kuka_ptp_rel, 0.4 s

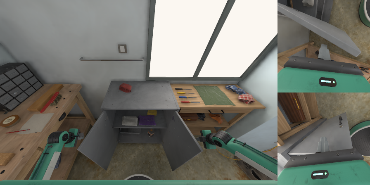R joints -17 67 -17 111 46 -48 -57, 422 -458 852, 36 7 -93, -93 1 -36, 0. L joints -17 26 15 112 35 -76 -94, 433 442 856, 38 -8 -92, -92 1 -38, 0. Torso joints 796. Base. Head 0 42. Camera 136 -1 1594, 74 0 -67, 0 -100 0

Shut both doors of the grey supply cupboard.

R: PTP_REL {A1 0.29, A2 -1.88, A3 -0.74, A4 2.45, A5 -3.56, A6 -2.41, A7 2.67}
R: GRIP(2.1)
L: PTP_REL {A1 -0.82, A2 -1.34, A3 -1.75, A4 2.32, A5 -2.32, A6 -0.24, A7 2.02}
